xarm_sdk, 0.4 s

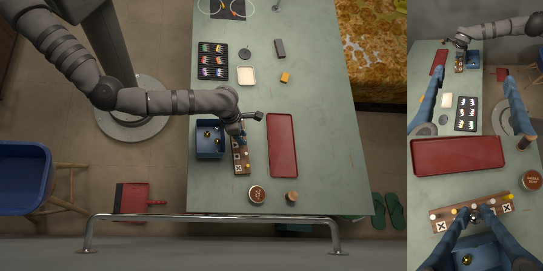R 761 -67 92, 44 11 -89, 54 -82 17, 22. L 420 96 458, 51 -57 -65, -84 -51 -21, 124. Camera 762 -453 1022, -13 31 -94, 82 57 8
right.set_servo_cartesian([761.2, -66.6, 91.5, 169.3, -24.8, 38.0])
right.set_gripper_position(152)
left.set_servo_cartesian([420.2, 95.8, 457.6, -162.2, -47.1, -72.2])
left.set_gripper_position(850)

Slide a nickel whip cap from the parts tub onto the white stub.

right.set_servo_cartesian([783.1, -56.7, 85.1, 169.3, -24.8, 38.0])
right.set_gripper_position(86)
left.set_servo_cartesian([420.1, 95.7, 457.5, -162.2, -47.1, -72.1])
